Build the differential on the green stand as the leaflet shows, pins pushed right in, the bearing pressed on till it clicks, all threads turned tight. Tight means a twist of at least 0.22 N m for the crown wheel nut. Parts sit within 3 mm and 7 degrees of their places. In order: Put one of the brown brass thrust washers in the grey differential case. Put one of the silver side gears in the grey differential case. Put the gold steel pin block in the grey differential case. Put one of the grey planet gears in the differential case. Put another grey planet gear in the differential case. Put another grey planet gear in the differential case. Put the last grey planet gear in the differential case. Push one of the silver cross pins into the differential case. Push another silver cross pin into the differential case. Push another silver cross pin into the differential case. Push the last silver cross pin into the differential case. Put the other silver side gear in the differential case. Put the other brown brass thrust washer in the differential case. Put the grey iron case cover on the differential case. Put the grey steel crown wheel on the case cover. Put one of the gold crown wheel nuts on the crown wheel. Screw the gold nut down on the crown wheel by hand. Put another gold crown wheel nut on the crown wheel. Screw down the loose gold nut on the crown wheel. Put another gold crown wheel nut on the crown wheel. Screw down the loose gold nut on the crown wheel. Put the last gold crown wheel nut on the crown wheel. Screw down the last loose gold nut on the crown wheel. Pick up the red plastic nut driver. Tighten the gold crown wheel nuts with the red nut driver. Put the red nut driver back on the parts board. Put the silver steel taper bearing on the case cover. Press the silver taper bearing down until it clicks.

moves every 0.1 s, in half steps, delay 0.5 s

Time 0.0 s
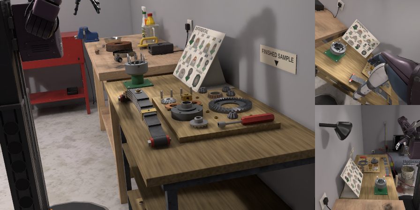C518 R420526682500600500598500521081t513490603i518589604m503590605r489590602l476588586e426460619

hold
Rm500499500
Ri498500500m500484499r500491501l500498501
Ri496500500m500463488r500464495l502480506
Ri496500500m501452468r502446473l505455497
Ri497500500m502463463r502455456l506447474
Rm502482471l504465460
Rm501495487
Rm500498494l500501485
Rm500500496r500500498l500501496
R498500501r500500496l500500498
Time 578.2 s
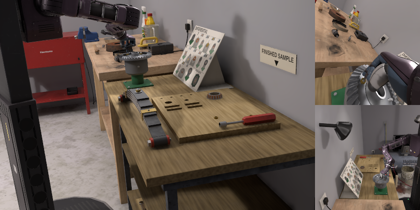C518 R455584752503597524553479582000t517537568i515538604m505537563r492534556l481532551e467534660

hold
R499504498
R501516497
R505520493e501504493
R509512487
R508502480
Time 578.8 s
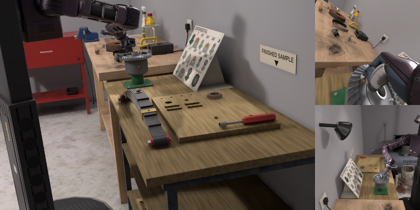C518 R455584752503597524553479582000t517537568i515538604m505537563r492534556l481532551e467534660

R502500477i500502501
R493500477i499502501
R482500480
R475498490i500498499
R470498503
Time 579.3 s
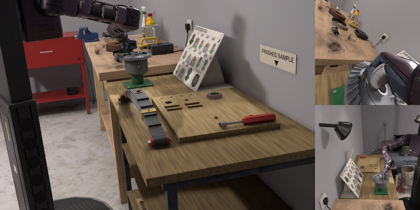C518 R457587750503597524553479582000t517537568i515540604m505537563r492534556l481532551e468535658

R470494512i501495499
R469484515i501496499
R476478525i501495498
R489478541
R493484546i501495498
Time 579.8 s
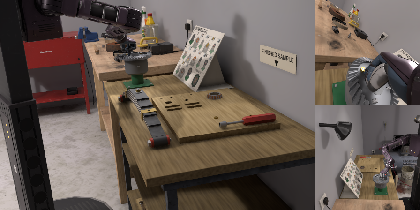C518 R455587745503597523554479581000t517537568i514543605m505537563r492534556l481532551e469536656

R487500533i501497499e494496516
R503518505i500499500
R513512485
R514504478i499502501
R504500476i499502501
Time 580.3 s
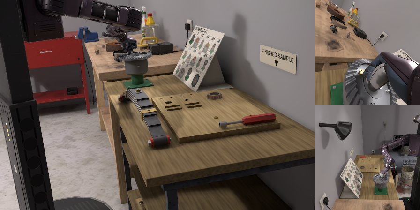C518 R455585750502597524554479582000t517537568i515538604m505537563r492534556l481532551e467535660

R491498477
R481498483
R476498492
R471500505i500497499
R470494512
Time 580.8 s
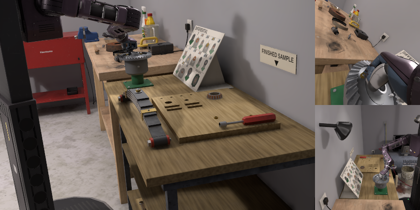C518 R457587749503597524553479582000t517537568i514541605m505537563r492534556l481532551e468535657

R469484515i501496499
R476478525
R489476541i501495498e496480524
R493484546i501496499
R488500535
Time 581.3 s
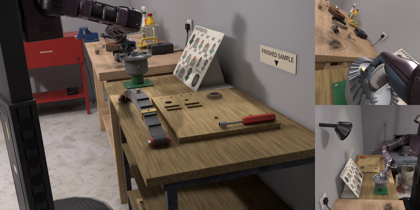C518 R455587745504597523555479581000t517537568i514543605m505537563r492534556l481532551e469536656

R501518506i500499500
R513510485i499503501
R514504478
R506500475
R493500477i500501500
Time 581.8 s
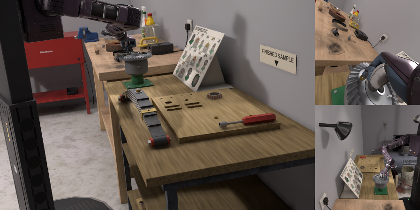C518 R454585751503597523553479582000t517537568i515538604m505537563r492534556l481532551e468534660

R482498482
R476498492
R470498503i500497499
R470494512
R469484515i500497499
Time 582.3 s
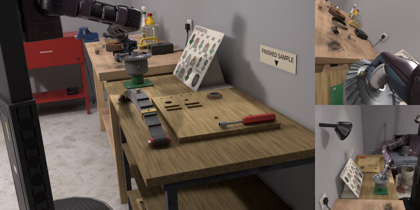C518 R457587747503597524554479582000t517537568i514543605m505537563r492534556l481532551e469536656

R476478525
R489476541i501496499e496480524
R492484544
R487502533i500499500
R504520505i500501500
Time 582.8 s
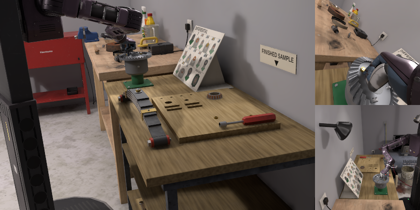C518 R455587745504597523555479581000t517537568i514543605m505537563r492534556l481532551e468536656

R513510485
R514502478
R504500476i499502501
R492500479i499503501
R481498484i499501501
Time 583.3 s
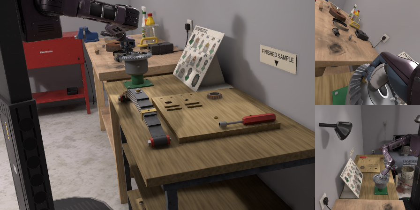C518 R454587752503597523553479582000t517537567i515537603m505537563r492534556l481532551e467535660

R477500493i500497499
R472500502
R472494507i501491498
R473484509i502488497
R491478509i502485496e503480507
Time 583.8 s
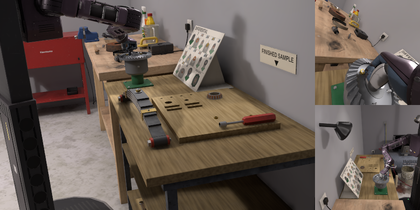C518 R456587747503597524554479582000t517537568i513547607m505537563r492534556l481532551e469536656

R521478507i503482496e510474497
R538486502i502485496e510478493
R528492502i501495498
R510500502i500501501
R499500503i500501500
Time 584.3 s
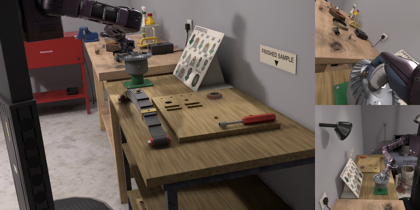C518 R453585748503597524554479582000t517537568i513550607m505537563r492534556l481532551e468535657

Ri499504501
hold
hold
Ri500501501
R498498501
